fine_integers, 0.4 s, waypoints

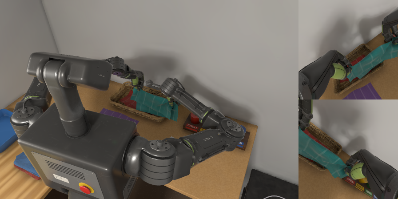R 539 -118 168, 3 4 -100, 100 -7 2, 0, tips 16 43 122, 21 57 125, 5 58 124, -13 54 121, -28 56 110. L 559 70 202, 0 -5 -100, -98 21 -1, 0, tips 16 -46 122, 21 -58 125, 3 -53 124, -13 -51 122, -27 -53 109. Base. Camera -302 -354 971, 69 29 -66, 35 -93 -5
53902,-11779,16801,-22843,-21344,-779,0,1609,4289,12222,2073,5711,12457,467,5809,12443,-1259,5436,12130,-2760,5591,10950,55915,6965,20225,19613,-24159,632,0,1626,-4557,12159,2064,-5814,12538,340,-5344,12418,-1279,-5060,12188,-2727,-5302,10875,0,0,0

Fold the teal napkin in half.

51553,-16165,15386,-22719,-21202,-557,0,1778,5860,11525,2023,4701,12055,478,5306,12242,-1259,5503,12114,-2754,5588,10951,53521,2551,18987,19546,-24041,384,0,1763,-5823,11612,2032,-4550,12062,407,-4962,12217,-1280,-5100,12190,-2720,-5298,10876,-3,-4,0
